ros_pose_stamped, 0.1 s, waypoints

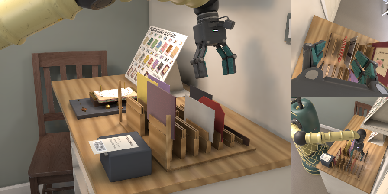R 877 -87 220, 8 -33 -94, -97 -24 0, 88. Base. Camera 505 -993 463, 17 93 -31, 98 -18 0
pose: {position: {x: 0.8771, y: -0.0871, z: 0.2205}, orientation: {x: 0.776, y: -0.606, z: 0.135, w: 0.108}}
gripper: {position: 0.0877}
base: {forward: 0.0000, left: 0.0000, turn_left: 0.000}

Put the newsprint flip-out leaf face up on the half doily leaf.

pose: {position: {x: 0.8288, y: -0.0830, z: 0.2083}, orientation: {x: 0.776, y: -0.606, z: 0.136, w: 0.107}}
gripper: {position: 0.0313}
base: {forward: 0.0001, left: 0.0001, turn_left: 0.000}
